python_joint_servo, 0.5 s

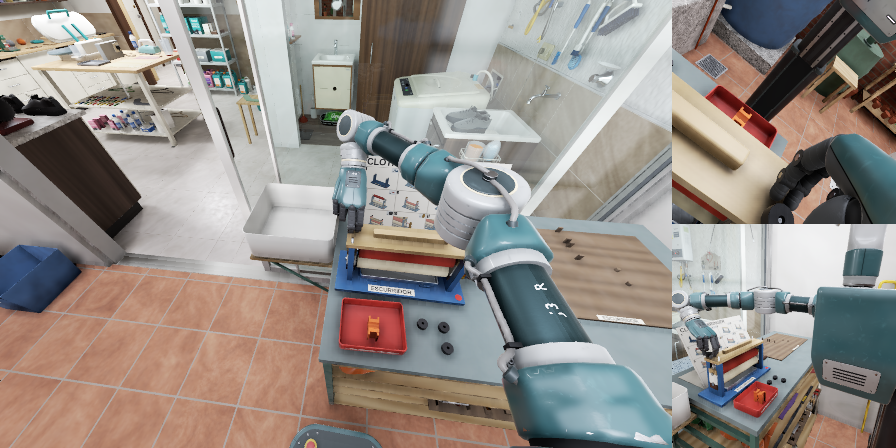R joints 91 0 -95 40 120 -116 -138, 558 25 197, -1 2 -100, -100 -4 1, 29, tips 15 25 124, 23 69 125, 7 69 125, -10 40 66, -22 40 59. Torso joints 784. Base. Camera 135 11 626, 69 10 -72, 14 -99 0
arm.servo_j([1.586, 0.006, -1.665, 0.698, 2.087, -2.020, -2.413])
arm.gripper.move(0.029)
arm.move_thumb(0.015, 0.025, 0.124)
arm.move_index(0.023, 0.069, 0.125)
arm.move_middle(0.007, 0.069, 0.125)
arm.move_ring(-0.010, 0.040, 0.066)
arm.move_little(-0.022, 0.040, 0.059)
torso.move(0.784)
base.move(0.000, 0.000, 0.000)

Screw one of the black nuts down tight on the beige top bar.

arm.servo_j([1.707, -0.089, -2.008, 0.669, 2.250, -2.011, -2.748])
arm.gripper.move(0.028)
arm.move_little(-0.021, 0.040, 0.059)
torso.move(0.780)
